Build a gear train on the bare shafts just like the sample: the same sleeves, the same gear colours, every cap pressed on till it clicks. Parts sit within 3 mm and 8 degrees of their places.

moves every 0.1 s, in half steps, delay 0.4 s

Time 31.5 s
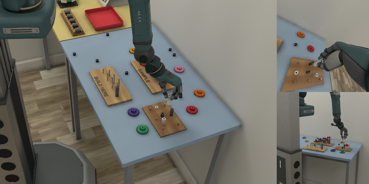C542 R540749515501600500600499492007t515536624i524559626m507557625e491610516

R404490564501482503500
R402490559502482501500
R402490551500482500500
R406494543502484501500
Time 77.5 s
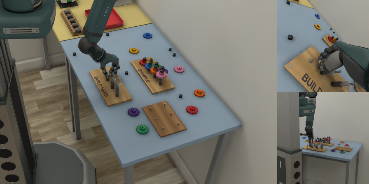C542 R479773574500600500584500555015t515530624i524560625m506559625e480636570

R561434497500510500500
R584448491500516500500
R602462484500518500500
R611472476500520500500
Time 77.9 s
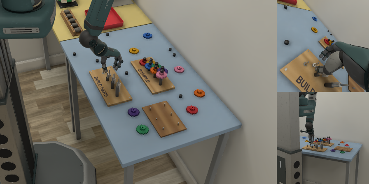C542 R481763573500600500584500554032t515523624i524569625m506569625e481628569

R614474471500520500500
R611476462500520500500
R611478455500520500500
R607482449498518499500
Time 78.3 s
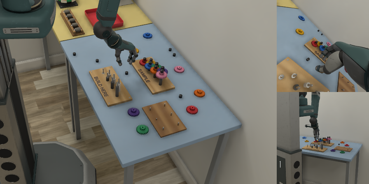C542 R499753572500600500590500544031t515524625i524569625m506569625e483614561

R606488443498518499500
R600502438499518497500
R595516433501518498500
R593528430500518500500
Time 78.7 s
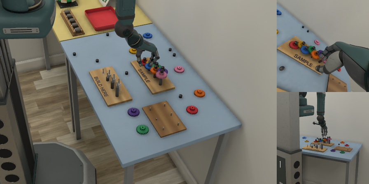C542 R522748564499600500595500530031t515524625i524569625m506569625e487608550

R587534427500516500500
R582538424499516497500
R580540420499516497500
R575540420501516498500
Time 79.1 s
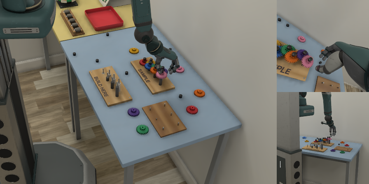C542 R543750552500600500598500518031t515524625i524569625m506569625e490611540

R567540423500514500500
R553536435498512499500
R536532451499508497500
R520524472
